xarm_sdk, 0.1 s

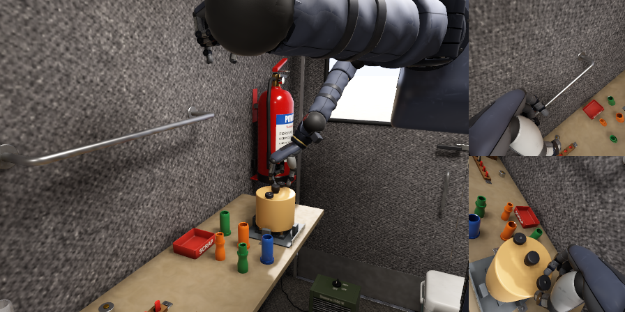R 470 -83 914, 0 0 -100, 79 62 0, 17, tips 16 24 124, 15 69 125, 7 44 64, -10 41 57, -22 40 52. L 426 281 1314, 0 0 -100, -100 0 0, 29, tips 15 -17 125, 15 -77 126, 6 -44 74, -10 -40 66, -21 -39 60. Base. Camera -20 852 1305, 57 -78 -27, -81 -58 -2
right.set_servo_cartesian([470.2, -82.8, 914.2, 179.9, -0.2, 128.0])
right.set_gripper_position(153)
right.move_thumb(16.0, 24.4, 124.4)
right.move_index(14.9, 69.0, 125.4)
right.move_middle(6.7, 44.4, 63.6)
right.move_ring(-9.5, 41.0, 57.4)
right.move_little(-22.0, 40.4, 52.0)
left.set_servo_cartesian([426.0, 280.6, 1313.9, 180.0, 0.0, -90.0])
left.set_gripper_position(255)
left.move_thumb(15.2, -16.7, 124.6)
left.move_index(15.0, -77.3, 125.6)
left.move_middle(6.2, -43.6, 74.1)
left.move_ring(-9.8, -40.0, 66.1)
left.move_little(-21.4, -39.0, 59.6)
base.move(0.0, 0.0, 0.0)

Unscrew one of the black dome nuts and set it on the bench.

right.set_servo_cartesian([470.6, -83.7, 915.1, 179.9, -0.2, 100.0])
right.set_gripper_position(159)
right.move_thumb(16.1, 23.9, 124.4)
right.move_index(15.0, 68.8, 125.5)
right.move_middle(6.7, 43.4, 68.6)
right.move_ring(-9.5, 41.0, 60.4)
right.move_little(-21.0, 39.4, 55.0)
left.set_servo_cartesian([426.5, 281.2, 1314.0, 179.9, 0.0, -90.0])
left.set_gripper_position(257)
left.move_thumb(14.6, -16.5, 125.0)
left.move_index(14.6, -77.2, 125.7)
left.move_middle(6.2, -44.3, 74.2)
left.move_ring(-9.8, -40.0, 66.2)
left.move_little(-20.7, -39.1, 59.7)
